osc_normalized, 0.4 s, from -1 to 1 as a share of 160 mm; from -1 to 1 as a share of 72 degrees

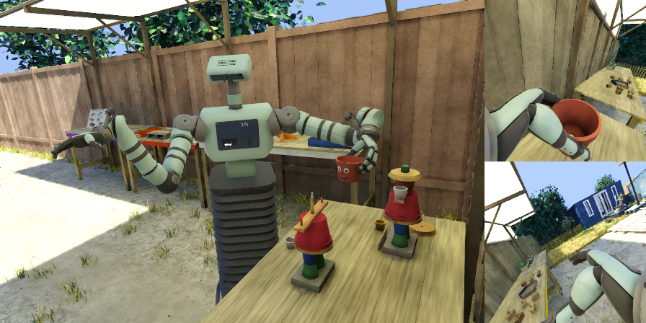R 573 -457 542, 93 25 -26, 26 -96 1, 81, tips 13 -22 96, 18 100 98, 4 101 98. L 605 331 436, 27 -74 -62, -94 -34 0, 68, tips 12 6 104, 17 -76 106, 4 -72 106. Base. Camera 1471 17 728, -96 0 -28, 2 100 -8

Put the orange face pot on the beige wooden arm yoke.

[0.017, -0.018, -0.013, 0.000, 0.002, 0.000, -1.00, 0.000, 0.000, 0.000, 0.000, 0.000, 0.000, 0.000, 0.000, 0.000, 0.015, -0.016, -0.002, 0.001, 0.001, 0.000, -0.32, 0.000, 0.000, 0.000, 0.000, 0.000, 0.000, 0.000, 0.000, 0.000, -0.011, 0.006, -0.004]
